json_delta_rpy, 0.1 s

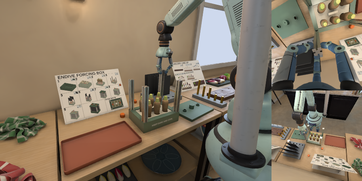R 430 -2 278, -1 0 -100, 76 65 0, 23, tips 0 -19 146, 17 10 146, -16 10 146. Base. Camera -180 585 449, 80 -50 -34, -54 -84 0

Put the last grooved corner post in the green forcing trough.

{"arm": {"position": {"x": -0.1, "y": 0.0, "z": -2.0}, "grip": 0.06}}
